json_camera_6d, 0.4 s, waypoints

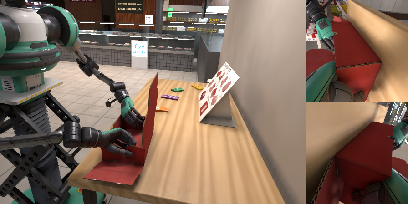R -82 189 693, 84 54 6, 12 -29 95, 0, tips 14 41 122, 19 54 125, 4 51 124, -12 49 121, -28 51 109. L -69 107 903, 70 69 18, 13 -38 92, 6, tips 17 -37 124, 21 -57 124, 4 -58 124, -13 -58 121, -27 -58 109. Base. Camera 487, 4 -92 -39
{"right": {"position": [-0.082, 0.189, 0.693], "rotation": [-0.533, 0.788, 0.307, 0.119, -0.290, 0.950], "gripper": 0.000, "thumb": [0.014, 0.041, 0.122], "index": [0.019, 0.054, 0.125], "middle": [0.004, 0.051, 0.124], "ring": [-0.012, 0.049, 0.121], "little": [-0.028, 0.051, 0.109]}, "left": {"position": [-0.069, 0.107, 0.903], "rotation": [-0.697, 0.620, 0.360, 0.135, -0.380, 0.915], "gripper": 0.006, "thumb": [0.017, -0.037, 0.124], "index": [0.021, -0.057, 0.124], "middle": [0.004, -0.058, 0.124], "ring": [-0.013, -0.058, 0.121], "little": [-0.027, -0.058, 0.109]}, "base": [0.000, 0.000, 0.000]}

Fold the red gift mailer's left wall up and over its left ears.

{"right": {"position": [-0.083, 0.195, 0.696], "rotation": [-0.523, 0.795, 0.305, 0.114, -0.290, 0.950], "gripper": 0.000, "thumb": [0.018, 0.066, 0.110], "index": [0.020, 0.036, 0.116], "middle": [0.004, 0.045, 0.120], "ring": [-0.012, 0.048, 0.121], "little": [-0.028, 0.052, 0.109]}, "left": {"position": [-0.070, 0.114, 0.908], "rotation": [-0.609, 0.695, 0.383, 0.140, -0.381, 0.914], "gripper": 0.000, "thumb": [0.016, -0.049, 0.119], "index": [0.021, -0.053, 0.123], "middle": [0.004, -0.056, 0.123], "ring": [-0.012, -0.056, 0.120], "little": [-0.028, -0.058, 0.109]}, "base": [0.000, 0.000, 0.000]}
